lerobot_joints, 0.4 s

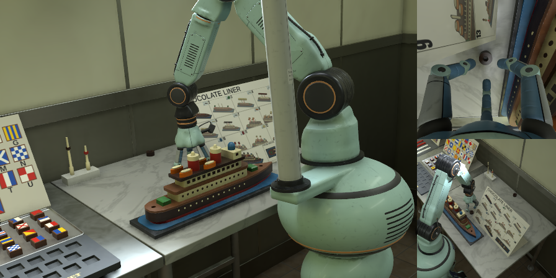R joints -22 30 120 -10 27 -119, 368 145 881, -4 -6 -100, -87 50 0, 46, tips 0 -31 146, 27 15 146, -27 16 147. Torso joints 304. Base. Camera -777 988 1430, 75 -59 -30, -63 -77 -6
{"j1.pos": -22.2, "j2.pos": 30.4, "j3.pos": 120.4, "j4.pos": -9.9, "j5.pos": 27.3, "j6.pos": -119.2, "grip.pos": 32, "thumb_x.pos": 0.0, "thumb_y.pos": -31.0, "thumb_z.pos": 146.2, "index_x.pos": 26.8, "index_y.pos": 15.5, "index_z.pos": 146.2, "middle_x.pos": -26.7, "middle_y.pos": 15.7, "middle_z.pos": 146.5, "t1.pos": 303.6, "forward.pos": 0.0, "left.pos": 0.0, "turn_left.pos": 0.0}

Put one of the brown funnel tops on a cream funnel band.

{"j1.pos": -21.1, "j2.pos": 31.9, "j3.pos": 121.1, "j4.pos": -11.1, "j5.pos": 24.9, "j6.pos": -118.9, "grip.pos": 32, "thumb_x.pos": 0.0, "thumb_y.pos": -30.9, "thumb_z.pos": 146.2, "index_x.pos": 26.6, "index_y.pos": 15.5, "index_z.pos": 146.2, "middle_x.pos": -26.6, "middle_y.pos": 15.7, "middle_z.pos": 146.6, "t1.pos": 303.6, "forward.pos": 0.1, "left.pos": 0.1, "turn_left.pos": 0.0}
